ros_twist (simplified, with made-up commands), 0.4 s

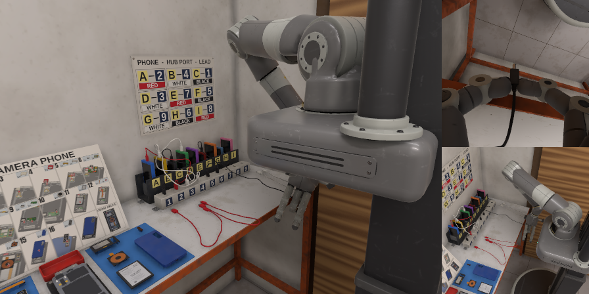R 298 -290 765, 23 6 -97, -28 96 -1, 5, tips 0 -17 157, 30 126 156, 0 12 159, -30 126 156. Base. Camera -153 535 1267, 68 -68 -27, -72 -70 -4

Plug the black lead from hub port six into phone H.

twist: {linear: {x: 0.054, y: -0.009, z: 0.185}, angular: {x: 0.03, y: -0.05, z: 0.03}}
gripper: {position: 0.000}
thumb: {thumb_x: 0.000, thumb_y: 0.000, thumb_z: 0.000}
index: {index_x: 0.000, index_y: 0.000, index_z: 0.000}
middle: {middle_x: 0.000, middle_y: 0.000, middle_z: 0.000}
ring: {ring_x: 0.000, ring_y: 0.000, ring_z: 0.000}
cmd_vel: {linear: {x: 0.000, y: 0.000}, angular: {z: 0.000}}
